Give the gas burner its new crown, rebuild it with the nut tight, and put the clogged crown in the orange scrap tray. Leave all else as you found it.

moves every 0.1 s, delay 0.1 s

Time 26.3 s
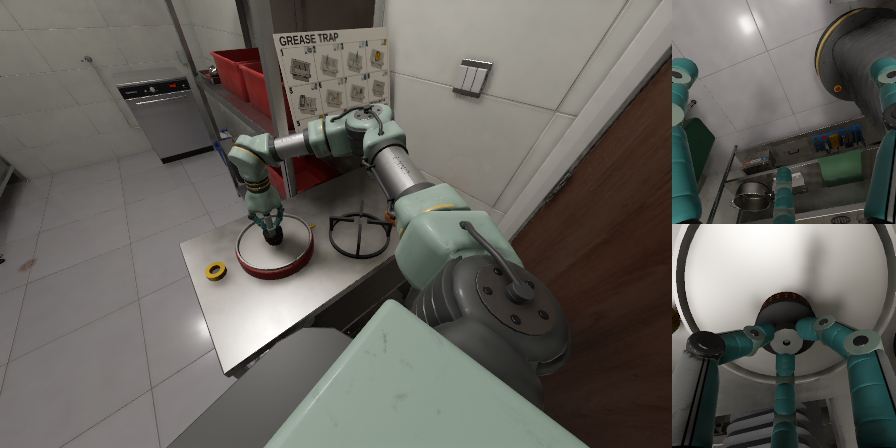C545 R449623370500600500600500495020t500483646i519509646m486509646e517547361 L372582234500600500569500572142t500582647i571459647m429459647e371541166 E453545

R502497502501419501500
R501497502500419501500
R501497502500420500500
R500497502500420500500
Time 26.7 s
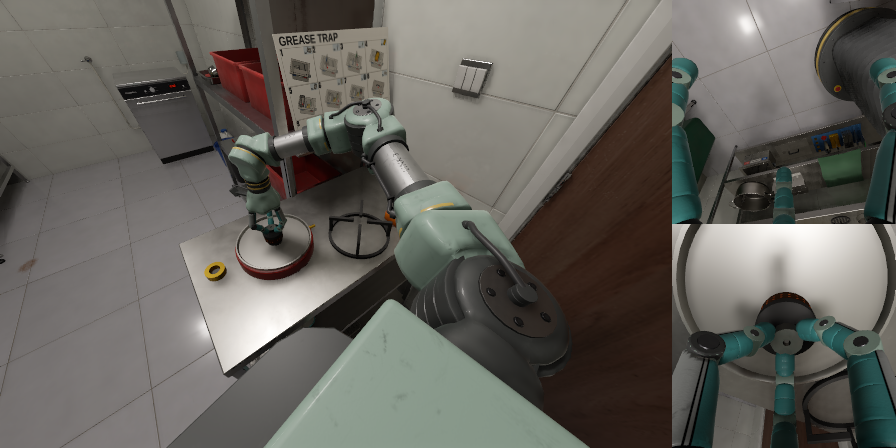C545 R449623370500600500559500581020t500483646i518510646m486509646e516544360 L372582235500600500569500572142t500582647i571459647m429459647e371541166 E453545

R500497501501420500500t501514493i478487487
R500497501501420501500t501511495i483490491m514495493
R499497500500419501500t500504499i494496498m505499498
R499497500500427500500t500499500i501500500m500501500
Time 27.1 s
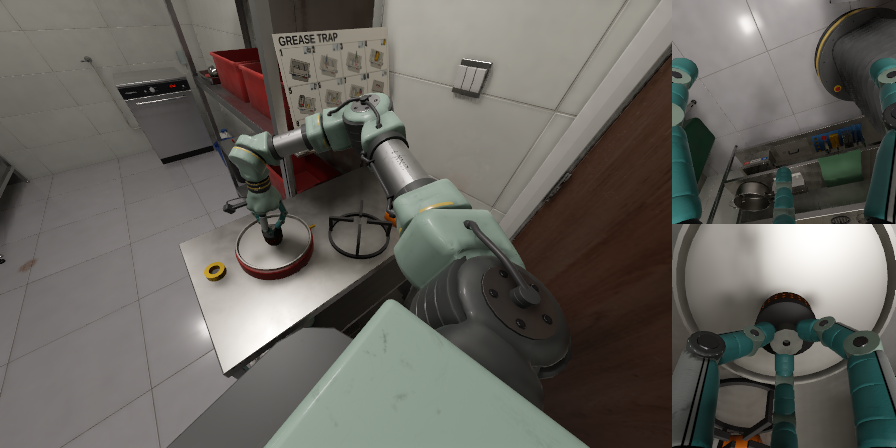C545 R449623370500600500487500599021t500483646i518510646m485509646e516542360 L372582235500600500569500572142t500582647i571459647m429459647e371541166 E453545

R499497500500468500500t500498500i502501500m499502500
R499498499500516500500t500497500i504501500m499503500
R500498499500554500500t500497499i504502500m498503499
R501499499500572500500t500493499i504502500m495504499e498503500
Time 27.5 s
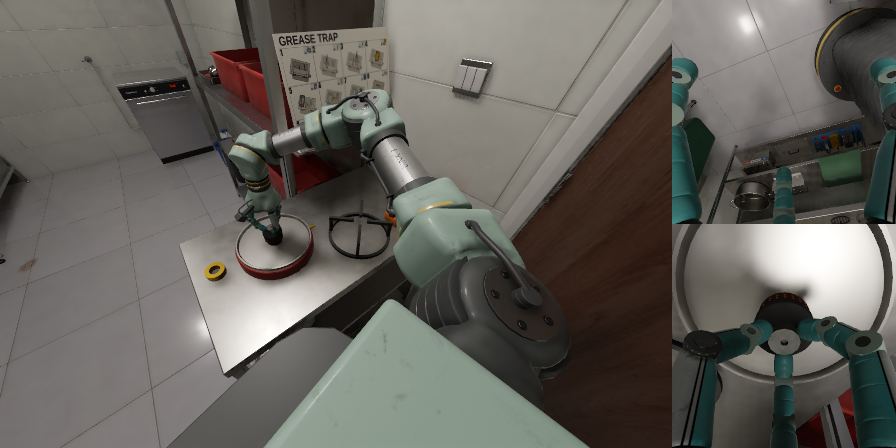C545 R449623370500600500443500582027t500479647i520511647m482510647e516541360 L372582235500600500569500572142t500582647i571459647m429459647e371541166 E453545

R502499499500579500500t500493500m494503500
R502499499500581500500t500496501m496502501
R502499499500582500500m498500501
R501499500500582500500
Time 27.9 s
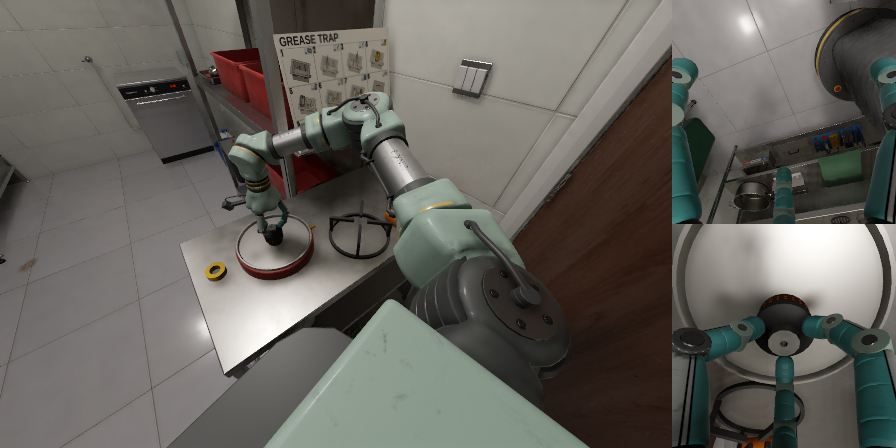C545 R449623370500600500521500598038t500472647i523513647m477514646e516542360 L372582234500600500569500572142t500582647i571459647m429459647e371541166 E453545

R501499500500582500500
R501499500500582500500
R501499499500582500500
R502499499500582500500
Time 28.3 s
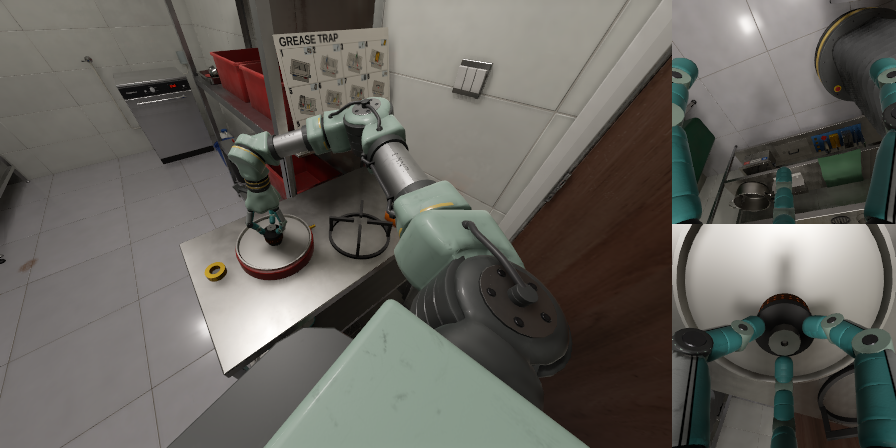C545 R449623370500600500590500544039t500473647i524513647m476514647e517545360 L372582234500600500569500572142t500582647i571459647m429459647e371541166 E453545

R502499499500582500500
R501499500500582500500
R501499499500582500500
R501499500500582500500
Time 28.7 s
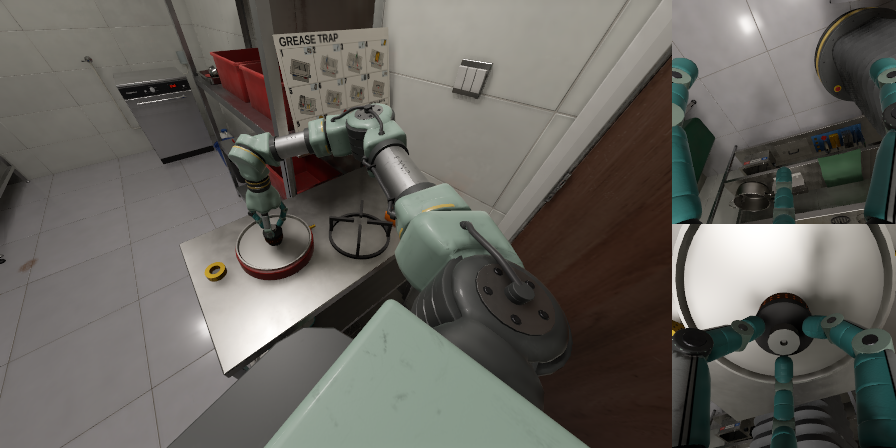C545 R449623370500600500590500457039t500473647i524513647m476514647e517547361 L372582234500600500569500572142t500582647i571459647m429459647e371541166 E453545

R501499499500582500500
R501499499500582500500
R501498499500582500500
R501499499500582500500
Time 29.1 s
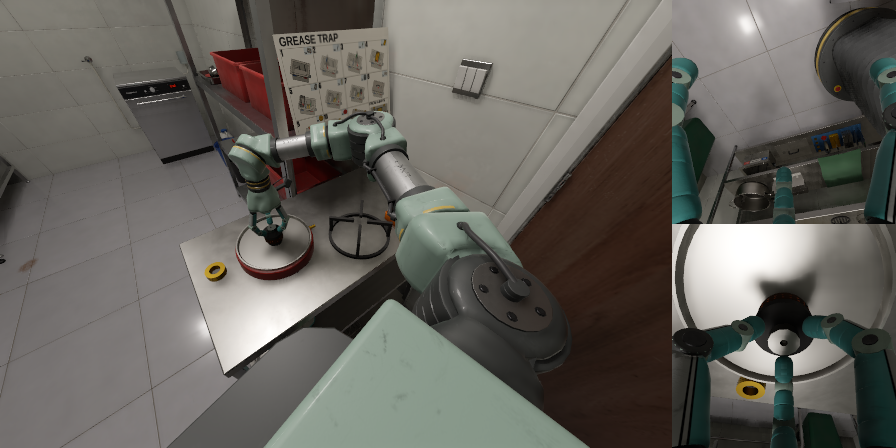C545 R449623370500600500523500403039t500473647i524513647m476514647e518551361 L372582234500600500569500572142t500582647i571459647m429459647e371541166 E453545

R501499500500582500500
R501499500500582500500t500506500i496498500m504498500
R501499500500582500500i495498500m505497500
R502499499500578500500t500506500i495498500m505497500
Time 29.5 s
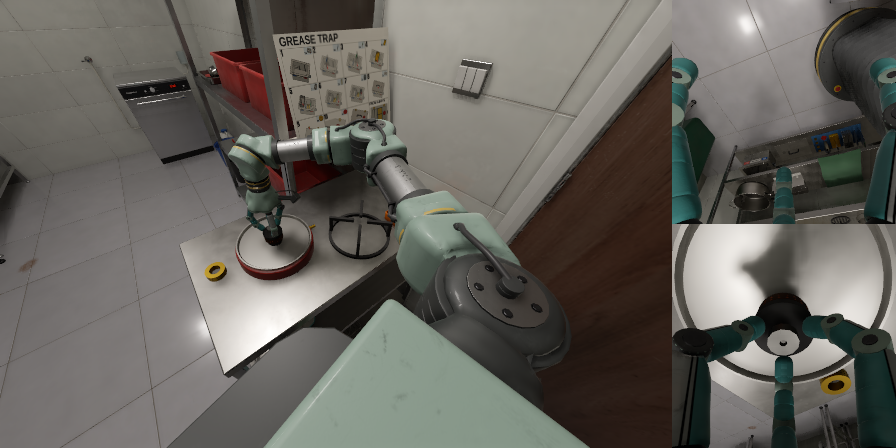C545 R449623370500600500438500422037t500474647i523513647m477513647e519554361 L372582234500600500569500572142t500582647i571459647m429459647e371541166 E453545

R501499499500557500500t500506500i495497500m505497500
R501499499t500504500i495497500m505497500
Rt500501499i495497500m505497500
Rt500505498i495498498m505497498
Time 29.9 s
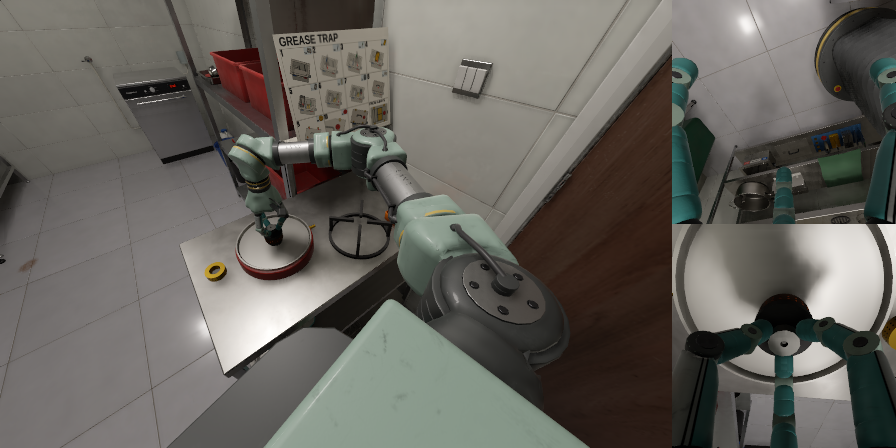C545 R449623370500600500402500479025t500480648i518510647m482510647e519558361 L372582234500600500569500572142t500582647i571459647m429459647e371541166 E453545

Rt500512495i488494493m512493493
Rt500518492i481490488m519489488
R501498500500496500500t500514494i485493492m514491492
R501498500500476500500t500513494e496492500
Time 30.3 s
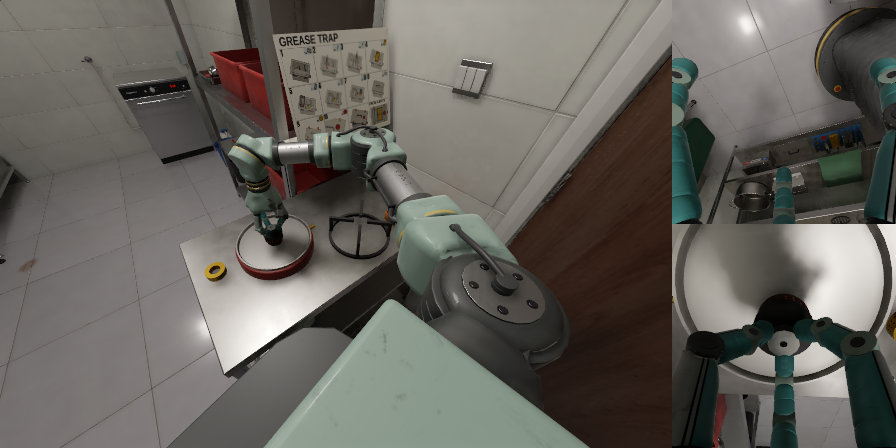C545 R449623370500600500402500482021t500482647i517508646m484510647e519558361 L372582234500600500569500572142t500582647i571459647m429459647e371541166 E453545

R501498500500452500500
R500498500500433501500t500513494i485493492m515490491
R500497500500423501500t500515493i483492491m517489490
R500498500500420500500t500516492i481490489m519488488
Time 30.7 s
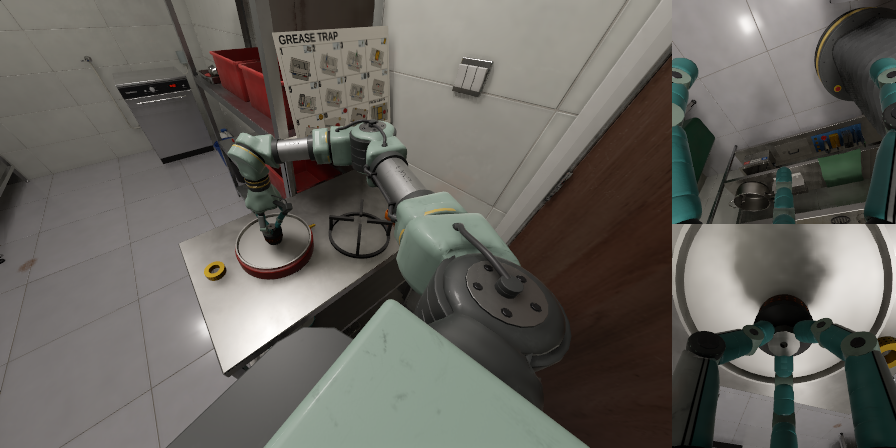C545 R449622370500600500416500445021t500482647i516509646m483509647e519554361 L372581235500600500569500572142t500582647i571459647m429459647e371540166 E453545

R500497499501419500500t500517491i480490488m520488487
R500498499501419500500
R500497499500419500500
R500497499500418500500
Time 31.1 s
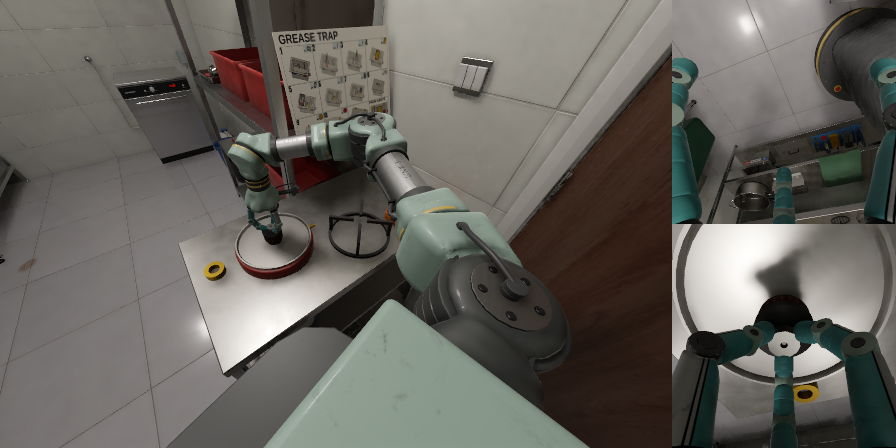C545 R449622370500600500489500401021t500482646i516509646m483509646e518551361 L372581234500600500569500572142t500582647i571459647m429459647e371540166 E453545

R500497498500418500500
R500497498500418500500
R501497498500419500500
R501497498500419500500
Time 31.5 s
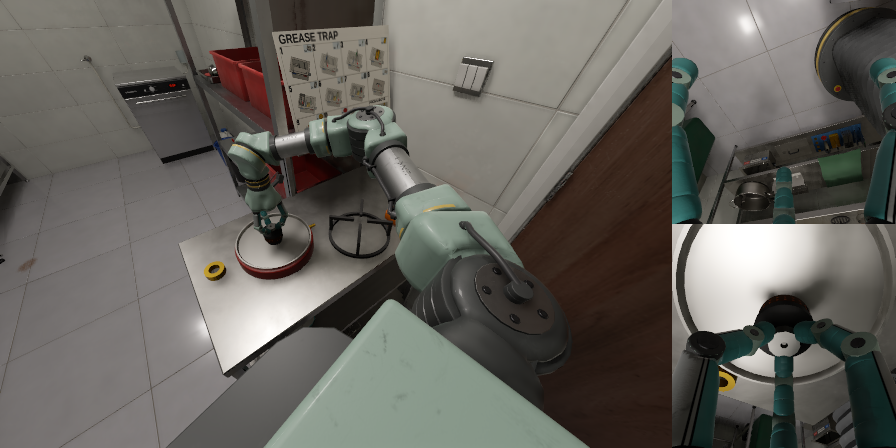C545 R449622370500600500570500429021t500483646i515509646m483510646e518547361 L372581234500600500569500572142t500582647i571459647m429459647e371540166 E453545

R501497498500419500500
R501497498500418500500
R501497498500418500500
R502497498500419500500
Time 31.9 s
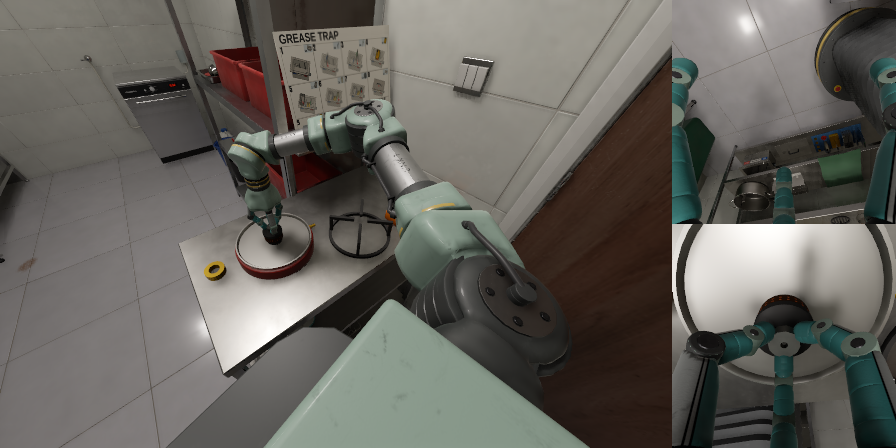C545 R449622370500600500599500510021t500483646i515509646m483510646e517545360 L372581234500600500569500572142t500582647i571459647m429459647e371540166 E453545

R502497498500419500500
R502497499500419500500
R502497499500419500500
R502497499500419500500
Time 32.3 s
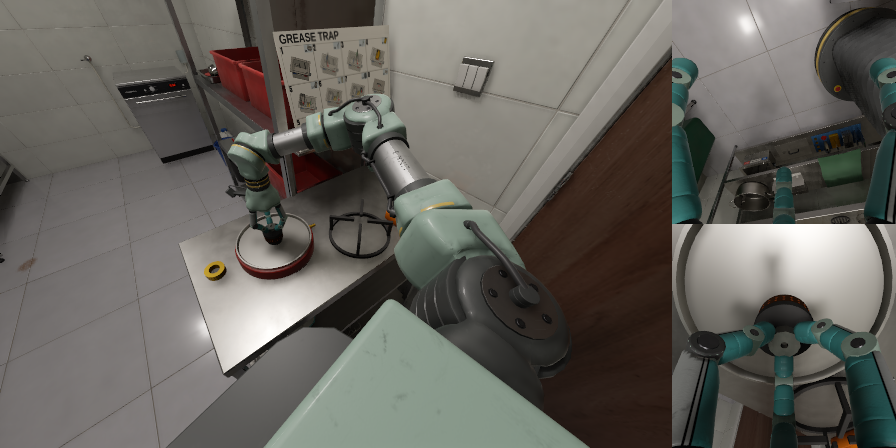C545 R449622370500600500555500584021t500483646i515509646m483510646e517543360 L372581234500600500569500572142t500582647i571459647m429459647e371540166 E453545

R502497499500418500500t500512494i485492492m516490491
R502497500500418500500t500504499i495497498m506497498
R502497500500427500500t500499500i501500500m499500500
R502498500500468500500t500498500i502501500m498501500
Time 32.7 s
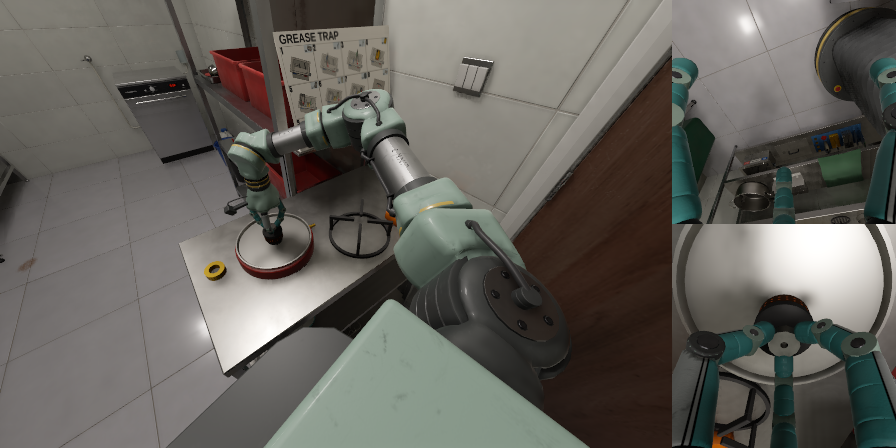C545 R449622370500600500469500595022t500482647i516510646m483510647e516541360 L372581234500600500569500572142t500582647i571459647m429459647e371540166 E453545

R501498500500516500500t500497499i502501499m497502499
R501499500500554500500t500497499i503502499m497502499e497501500
R501499500500572500500t500493500i506504500m495503500
R501499499500579500500
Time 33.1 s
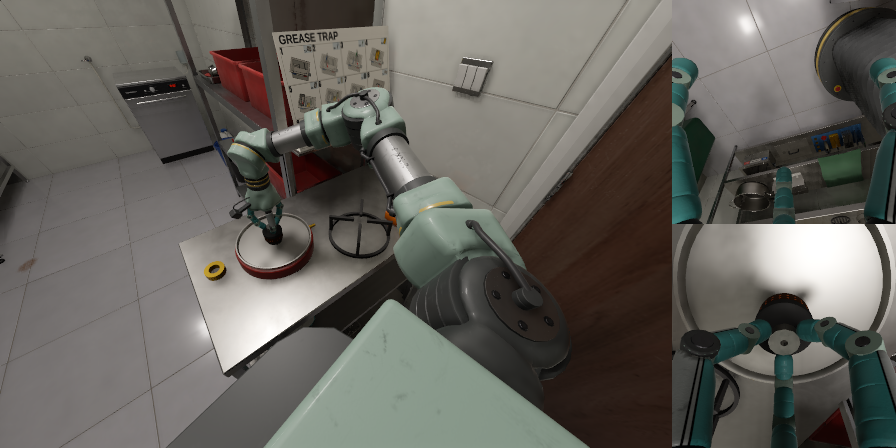C545 R449622370500600500461500592028t500479646i519511646m480511646e516541360 L372581234500600500569500572142t500582647i571459647m429459647e371540166 E453545

R501500499500581500500
R501499499500582500500t500499500i501500500m499501500
R502499499500582500500
R501499499500582500500
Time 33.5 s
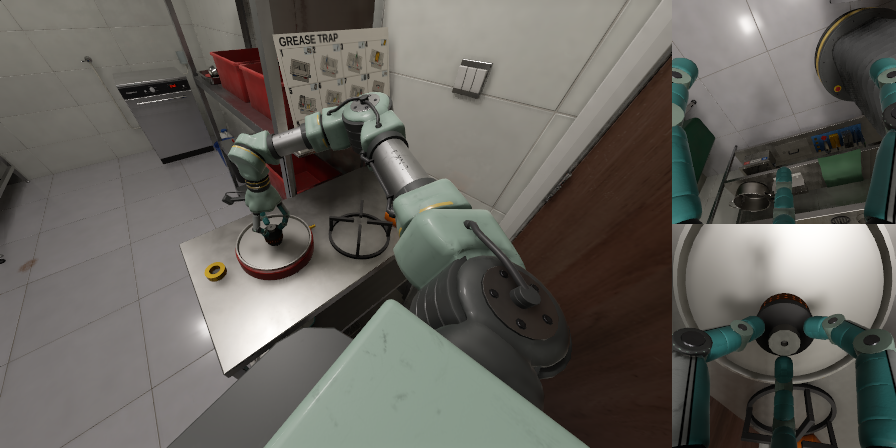C545 R449623370500600500546500589039t500473647i524514646m476513647e516543360 L372582234500600500569500572142t500582647i571459647m429459647e371541166 E453545

R502499499500582500500
R501498500500582500500
R501499500500582500500
R501499500500582500500
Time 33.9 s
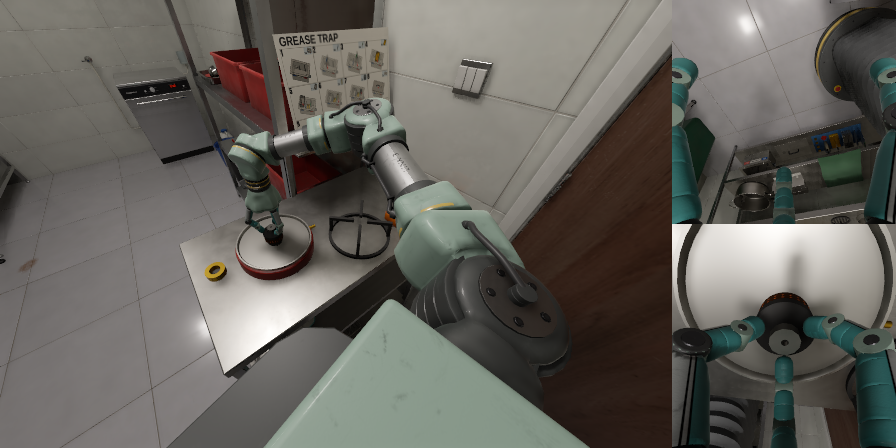C545 R449623370500600500598500519039t500473647i524514646m476514646e517545360 L372582234500600500569500572142t500582647i571459647m429459647e371541166 E453545

R501499499500582500500
R501499499500582500500
R501499499500582500500
R501498499500582500500
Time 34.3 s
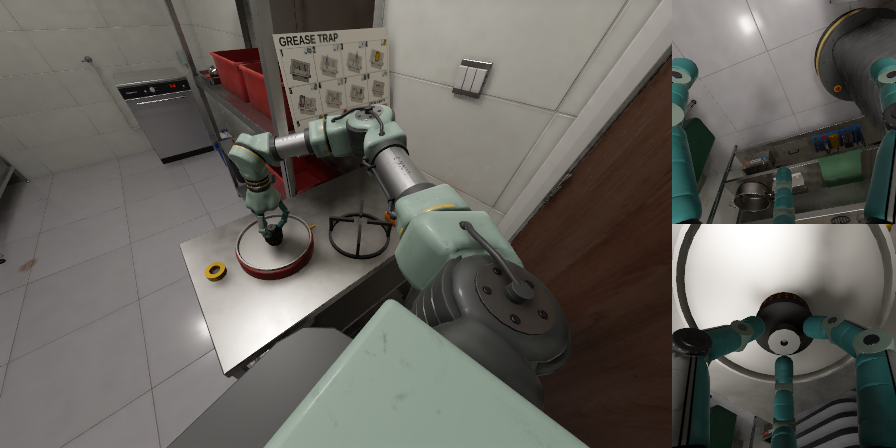C545 R449623370500600500576500435039t500473647i524514646m476514646e518548361 L372582234500600500569500572142t500582647i571459647m429459647e371541166 E453545

R501499499500582500500
R501498499500582500500
R501499500500581500500
R502499500500582500500
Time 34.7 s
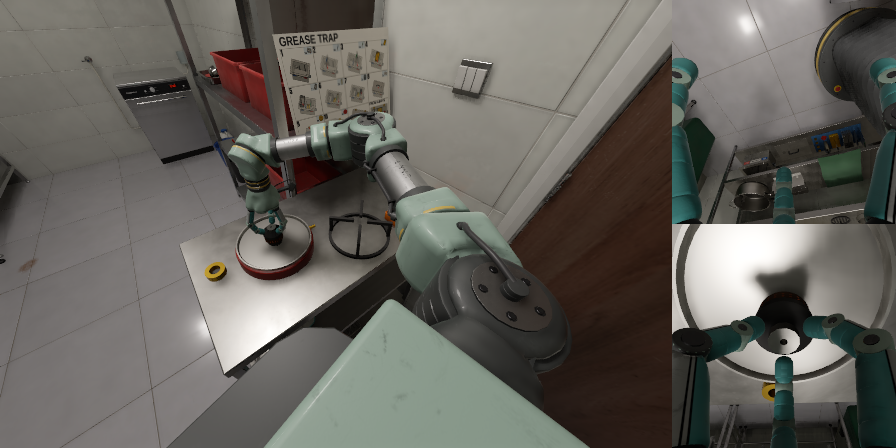C545 R449623370500600500497500400039t500473647i524514646m476514646e518551361 L372582234500600500569500572142t500582647i571459647m429459647e371541166 E453545

R501499500500582500500t500504500i497498500m503498500
R501499500500582500500t500505500i496498500m504498500
R501499499500578500500t500505500i496498500m504498500
R501499499500557500500t500505500i496498500m504498500
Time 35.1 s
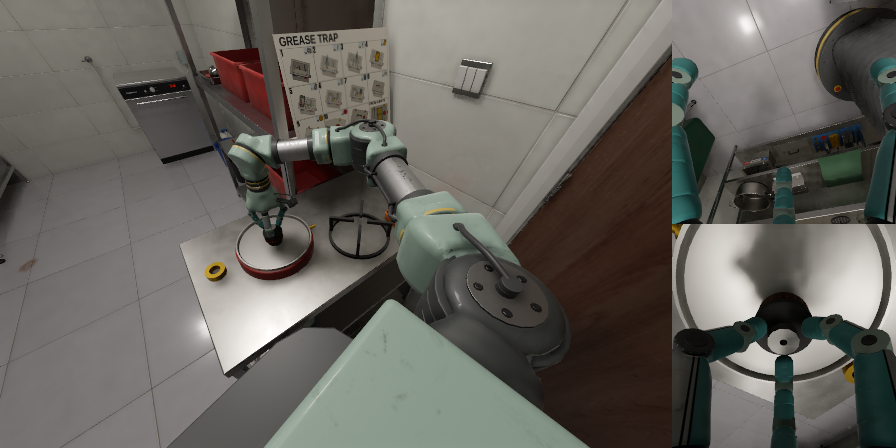C545 R449623370500600500420500440034t500476647i522512646m478513647e519555361 L372582234500600500569500572142t500582647i571459647m429459647e371541166 E453545

Rt500505500i496498500m504497500
Rt500505500i496498500m504497500
Rt500500499i496498500m504497500
Rt500502499i500499500m501499499
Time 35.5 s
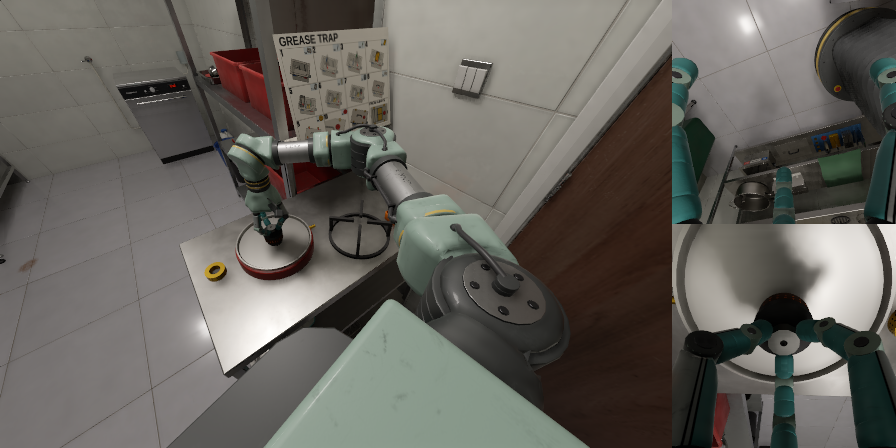C545 R449623370500600500401500485025t500480647i517510647m482511647e519557361 L372582234500600500569500572142t500582647i571459647m429459647e371541166 E453545

Rt500508497i492495496m508495496
R501499499500496500500t500515494i485492492m515491491
R501498499500476500500t500518491i480489488m521488488
R501498499500451500500m520488488
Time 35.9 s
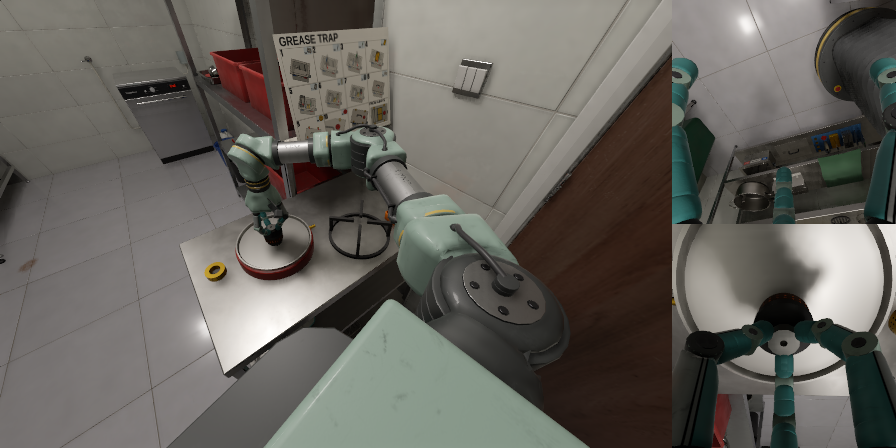C545 R449623370500600500401500484022t500482647i516510646m483510646e519557361 L372582234500600500569500572142t500582647i571459647m429459647e371541166 E453545

R501498499500432501500t500514494i485489491m517490491
R501498499500423500500t500511495i489491493m514492493
R501498499500420500500t500512495i488490493m515491492
R501498499500419500500t500514493i486489491m518490490
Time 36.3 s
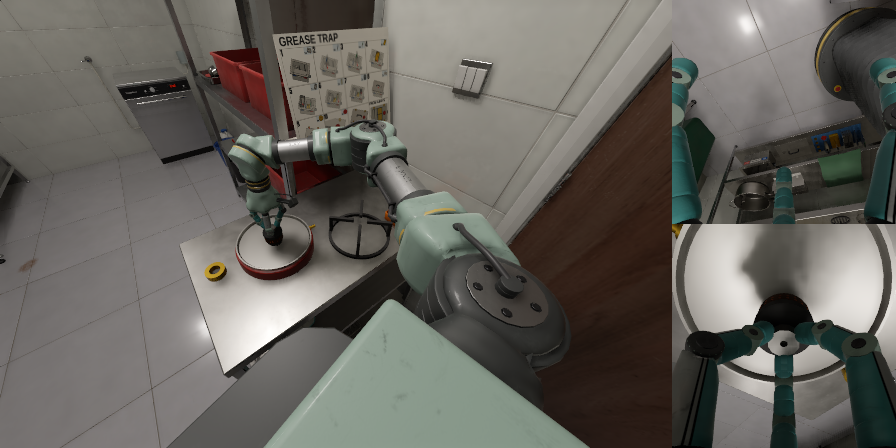C545 R449623370500600500436500423021t500482647i515510646m483510646e519555361 L372582234500600500569500572142t500582647i571459647m429459647e371541166 E453545

R501498499500418500500t500516492i484488490m519489489
R501498499500418500500t500517492i483487489m520489488
R501498499500418500500
R501497499500418500500
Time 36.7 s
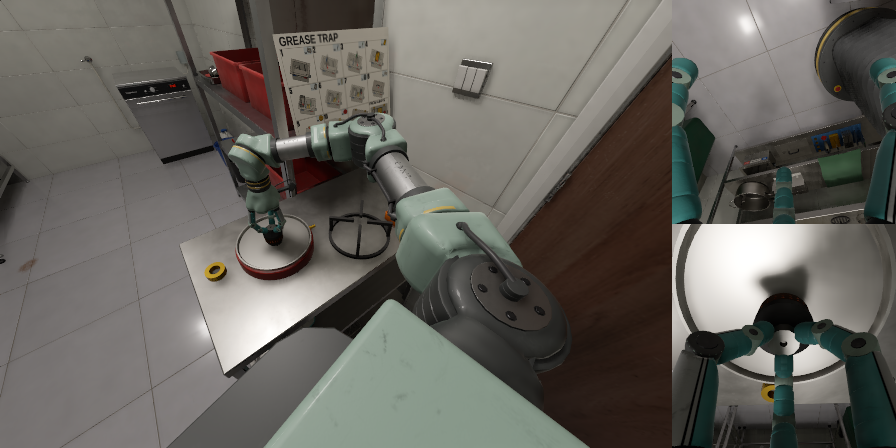C545 R449623370500600500520500402021t500482646i515510646m484510646e518551361 L372582234500600500569500572142t500582647i571459647m429459647e371541166 E453545

R501498499500418500500
R501498499500418500500
R501498499500418500500
R501497499500418500500
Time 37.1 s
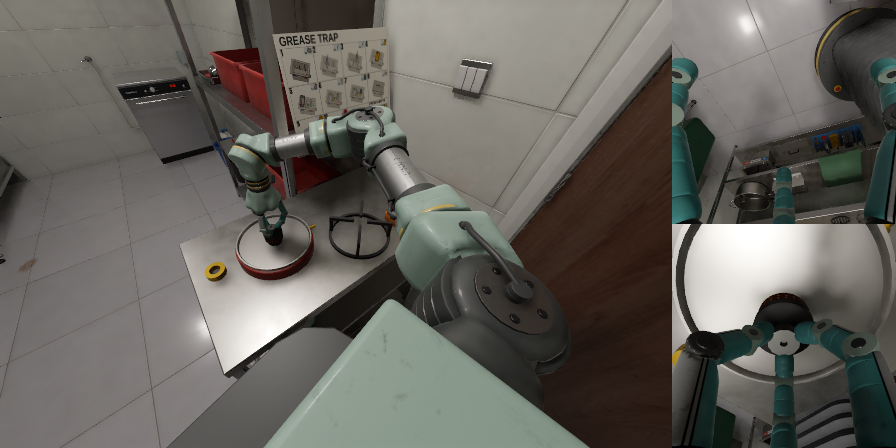C545 R449623370500600500589500454021t500482646i515510646m484510646e518548361 L372582234500600500569500572142t500582647i571459647m429459647e371541166 E453545

R501497499500418500500
R501498499500418500500
R501498499500418500500
R501497499500418500500
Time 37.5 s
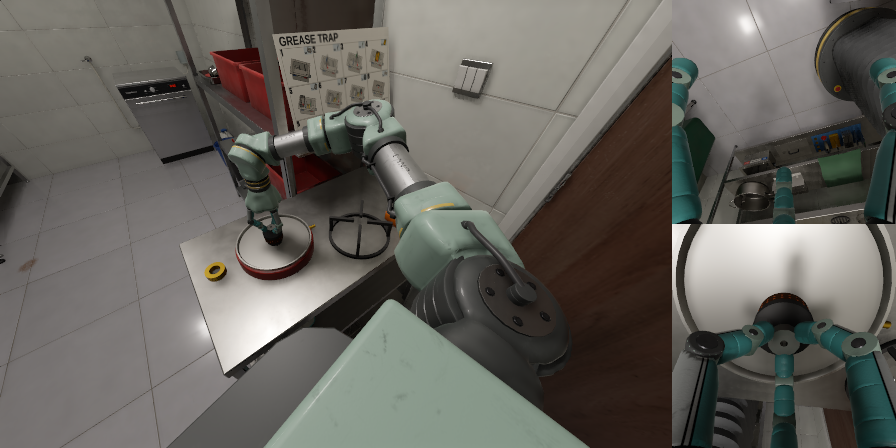C545 R449623370500600500591500541021t500482646i515510646m484510646e517545360 L372582234500600500569500572142t500582647i571459647m429459647e371541166 E453545

R501497499500418500500
R501498499500418500500
R501497499500418500500
R501497499500418500500t500513494i487490492m515491492
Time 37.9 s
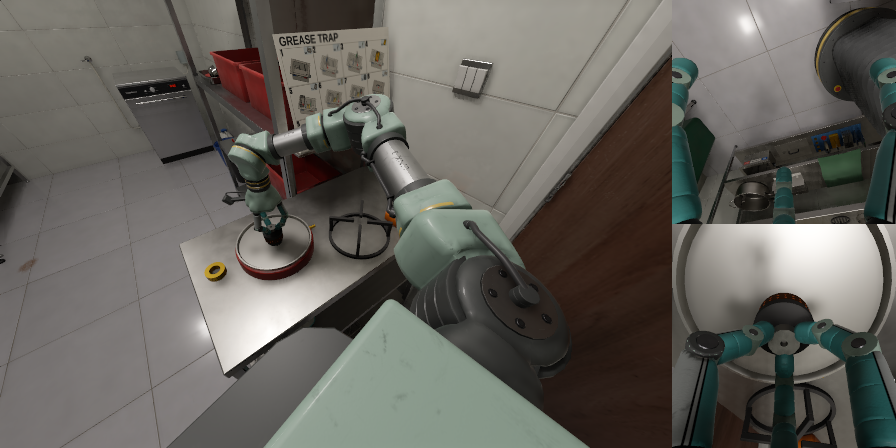C545 R449623370500600500525500597021t500482646i515510646m484510646e516543360 L372582234500600500569500572142t500582647i571459647m429459647e371541166 E453545

R501497499500418500500t500504498i495496498m505497498
R501498499500426500500t500499500i501500500m499500500
R501498499500468500500t500498500i502501500m499501500
R501498499500516500500t500497500i503501500m498502500e496499499
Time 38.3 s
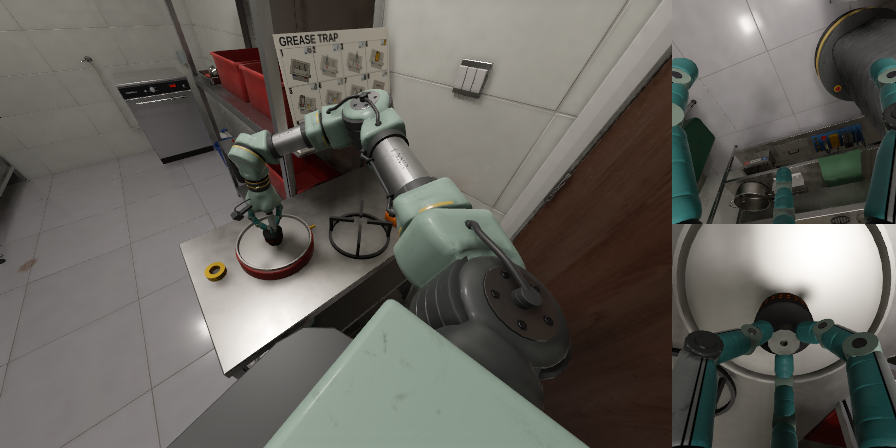C545 R449622370500600500444500583024t500480647i516511647m482510647e516541360 L372582234500600500569500572142t500582647i571459647m429459647e371541166 E453545

R501499499500554500500t500496500i503501500m497502500
R501499500500572500500t500494500i505502500m494503500
R501499500500579500500t500495500i505502500m496502500
R502499500500581500500
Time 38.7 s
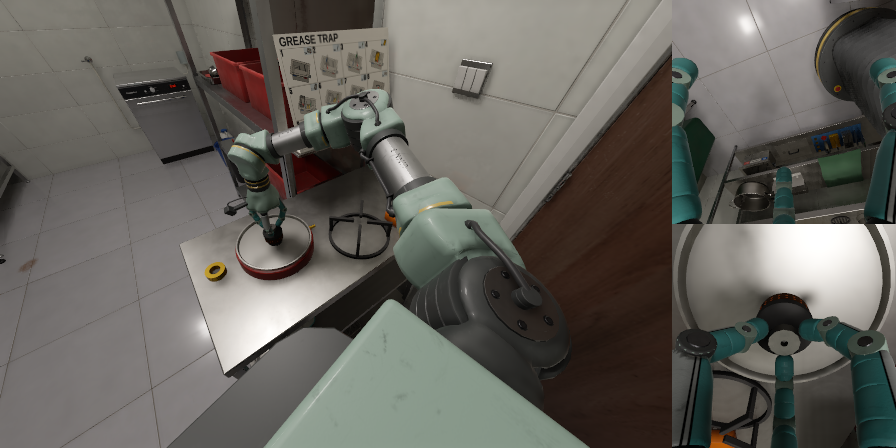C545 R449622370500600500492500600034t500475647i521512646m478513647e516541360 L372582234500600500569500572142t500582647i571459647m429459647e371541166 E453545

R502499499500582500500
R502499499500582500500
R501499499500582501500
R501499500500582500500
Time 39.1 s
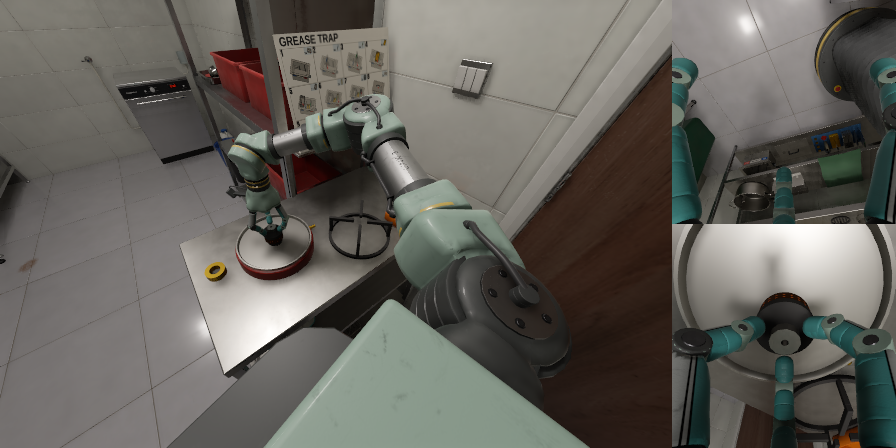C545 R449622370500600500573500569038t500473647i523513646m477514647e516543360 L372582234500600500569500572142t500582647i571459647m429459647e371541166 E453545

R501498500500582500500
R501499500500582500500
R501499499500582500500
R501499499500582500500
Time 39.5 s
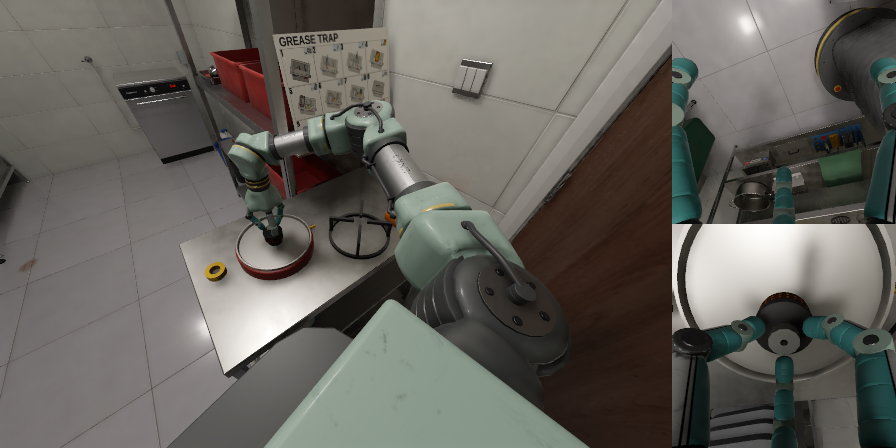C545 R449622370500600500599500486038t500473647i523513646m477514647e517546361 L372582234500600500569500572142t500582647i571459647m429459647e371541166 E453545

R501499499500582500500
R501499499500582500500
R501498499500582500500
R501499499500582500500
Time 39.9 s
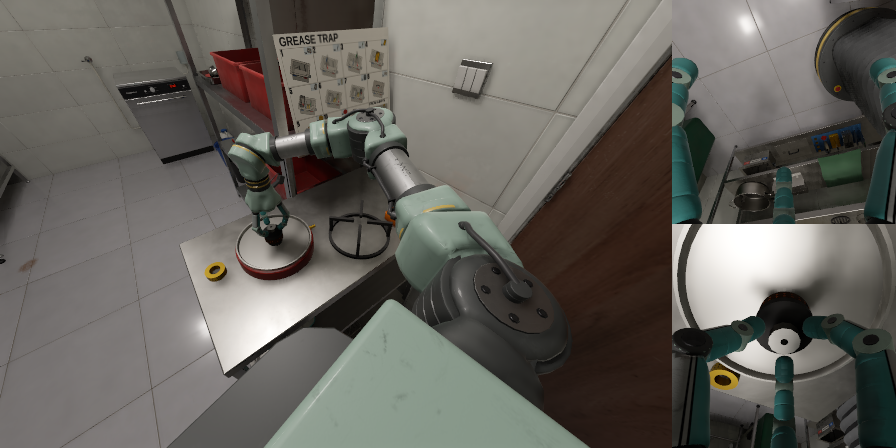C545 R449622370500600500540500409038t500473647i523513646m477514647e518550361 L372582234500600500569500572142t500582647i571459647m429459647e371541166 E453545

R501499500500582500500
R501499500500582500500e497509500
R501499500500582500500
R502498499500582500500t500505500i497498500m504497500
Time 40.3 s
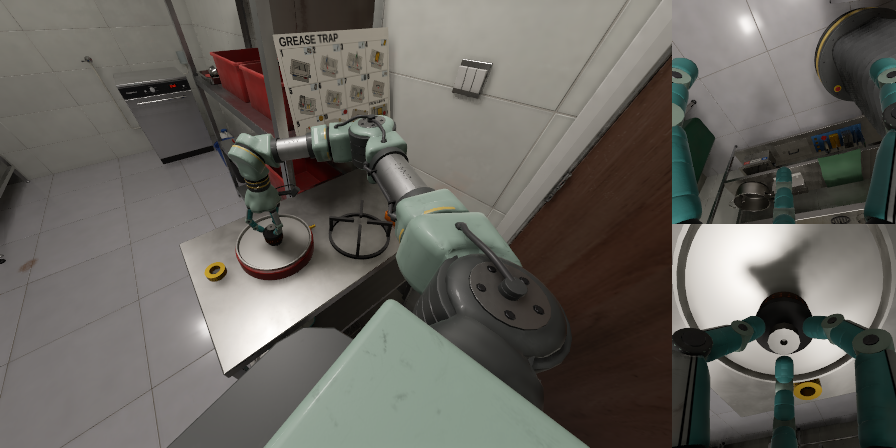C545 R449623370500600500454500411038t500473647i523513646m477514647e518553361 L372582234500600500569500572142t500582647i571459647m429459647e371541166 E453545

R502499499500581500500i496498500
R501499499500577500500t500505500i496498500m504497500
R501499500500557500500t500505500i496498500m505497500
Rt500505500i496498500m505497500
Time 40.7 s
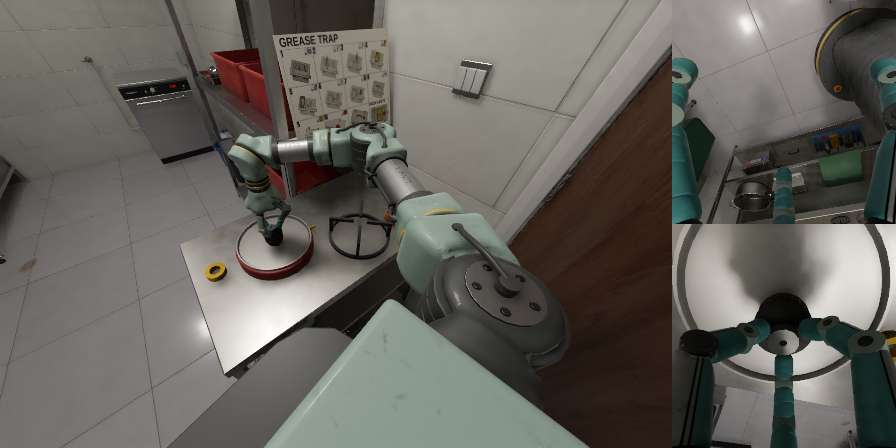C545 R449623370500600500405500467029t500478647i520512646m480511647e519555361 L372583234500600500569500572142t500582647i571459647m429459647e371541166 E453545

Rt500501500i496498500m505497500
Ri496497500m501500499
Rt500507497i493496497m508495496
R501499499t500514494i486492492m515491491
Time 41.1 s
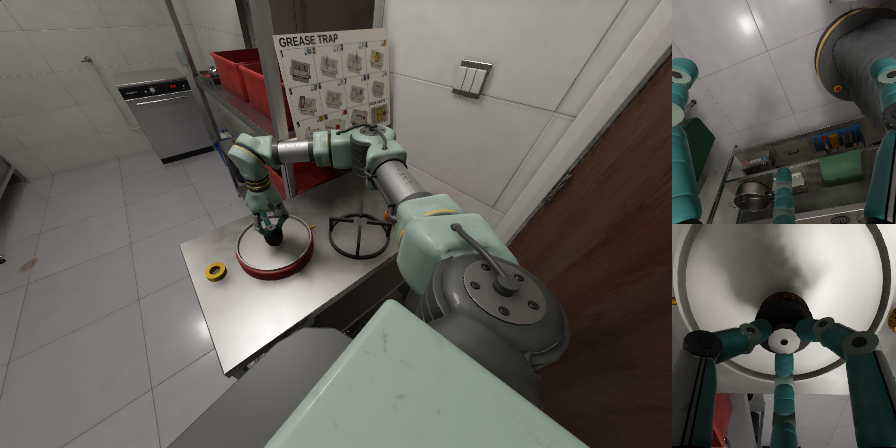C545 R449623370500600500401500486025t500479647i517510647m483510647e519557361 L372583234500600500569500572142t500582647i571459647m429459647e371541166 E453545

R501499499500496500500t500514494
R501498499500476501500
R501498499500451501500
R501498499500432500500
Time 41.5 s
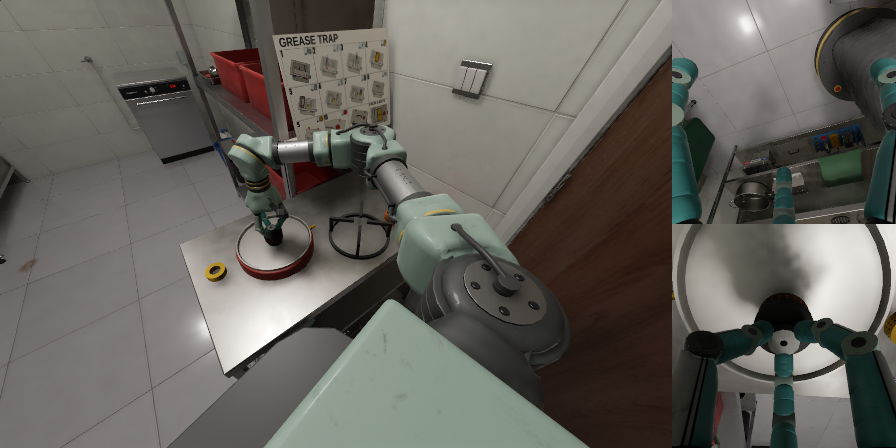C545 R449623370500600500404500474021t500481647i516509646m484509646e519557361 L372583234500600500569500572142t500582647i571459647m429459647e371541166 E453545

R501498499500423500500m515491492
R501498499500420500500t500513494i486493492
R501498499500419500500t500515493i484492491m518489490
R500498499500418500500t500516492i483491490m520488488
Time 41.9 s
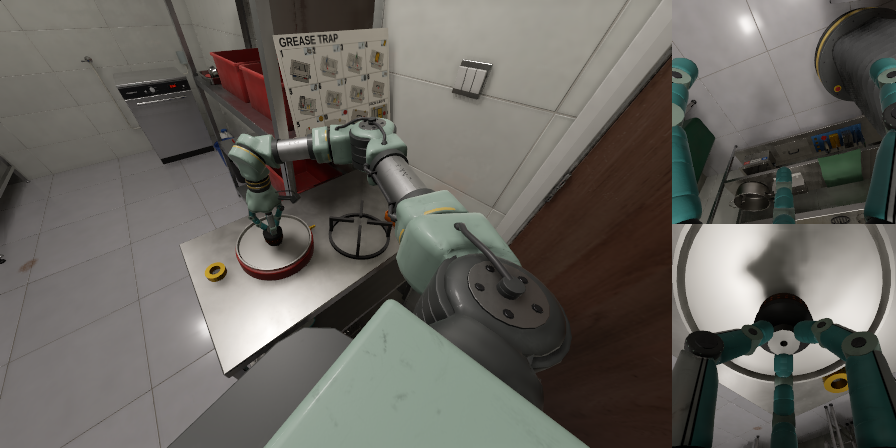C545 R449623370500600500454500411021t500481647i516509646m484509646e519553361 L372583234500600500569500572142t500582647i571459647m429459647e371541166 E453545

R500498499500418500500t500517492i482490490
R500498499500418500500i482490489
R501498499500418500500
R501498499500418500500
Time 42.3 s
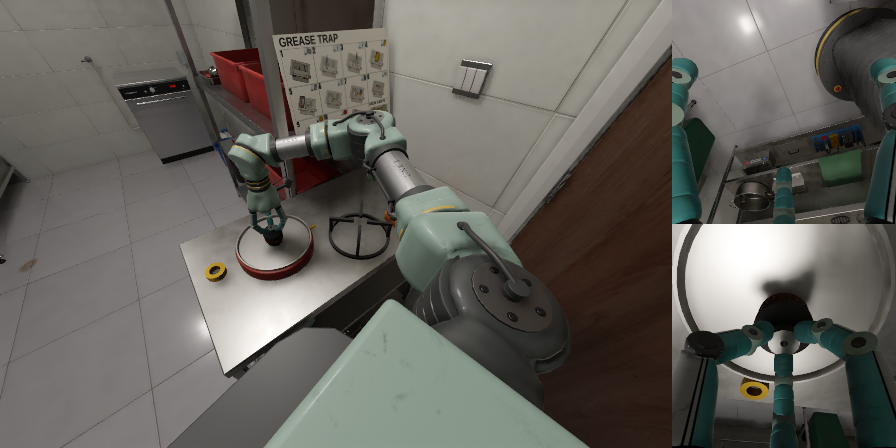C545 R449623370500600500541500409021t500482646i516509646m484509646e518550361 L372583234500600500569500572142t500582647i571459647m429459647e371541166 E453545

R501498498500418500500
R501498498500418501500
R501498498500418501500
R501498499500418500500
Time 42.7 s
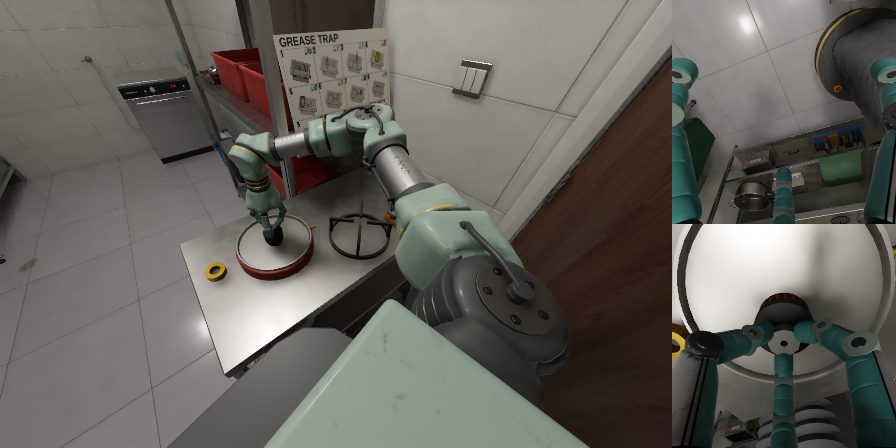C545 R449623370500600500597500475021t500482646i516509646m484509646e517547361 L372583234500600500569500572142t500582647i571459647m429459647e371541166 E453545

R501498499501418500500
R501498499501418500500
R502498499500418500500
R502498499500418500500
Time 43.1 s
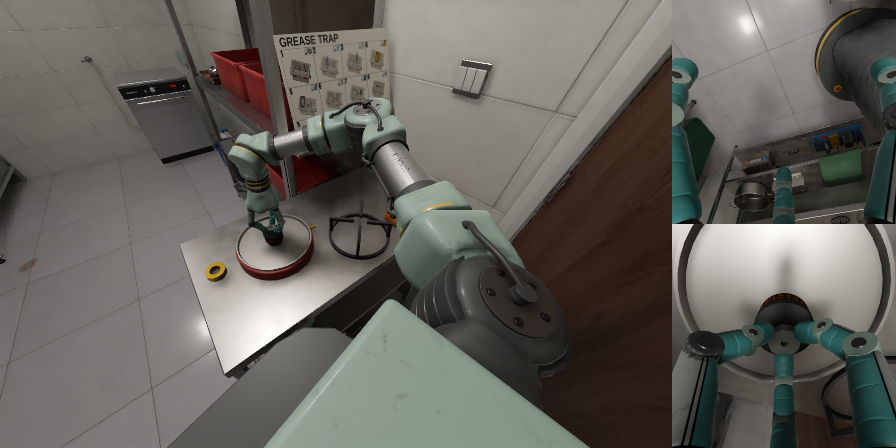C545 R449623370500600500580500560021t500482646i516509646m484509646e517545360 L372583234500600500569500572142t500582647i571459647m429459647e371541166 E453545

R502498499500418500500
R502498499500418500500
R501498499500418500500t500512494i486493492m516490491
R501498500500418500500t500504499i495497498m506496498
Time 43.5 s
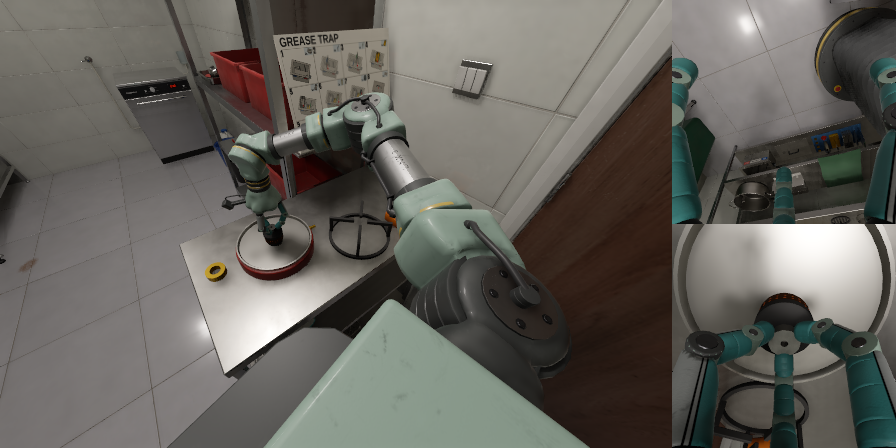C545 R449623370500600500502500600021t500482646i516509646m484509646e516542360 L372583234500600500569500572142t500582647i571459647m429459647e371541166 E453545

R501498500500426500500t500499500i501500500m499500500
R501498500500468500500t500498500i502501500m498501500
R501498500500516500500t500497499i503501499m498502499
R501499500500554500500t500497500i503502500m497503500
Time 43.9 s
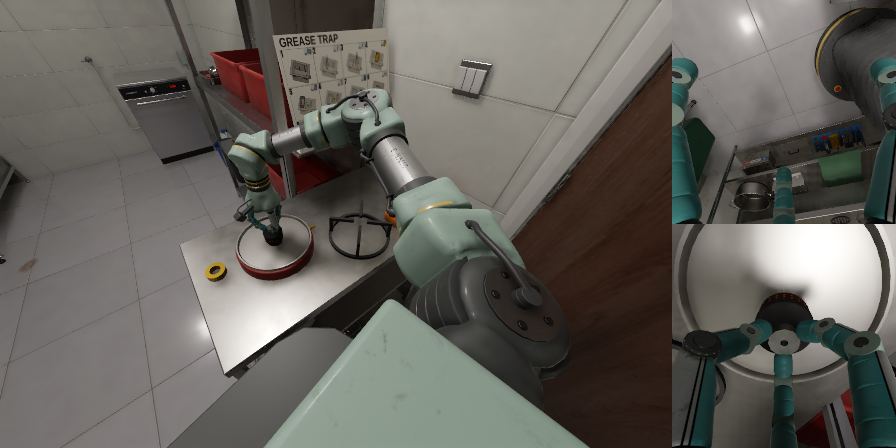C545 R449622370500600500442500582026t500479647i518511646m481510647e515541360 L372583234500600500569500572142t500582647i571459647m429459647e371541166 E453545

R501499499500572500500t500494500i506503500m495503500
R501499499500579500500i504502501e499505500
R502499499500581500500
R501499499500582500500
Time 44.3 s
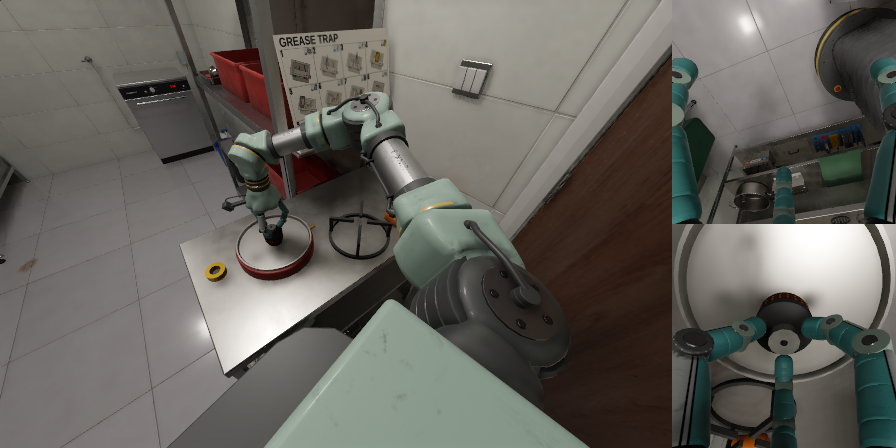C545 R449622370500600500514500599037t500473647i522513646m477513647e516542360 L372583234500600500569500572142t500582647i571459647m429459647e371541166 E453545

R501498499500582500500
R501499499500582500500i501500500
R502499500500582500500
R501499500501582500500
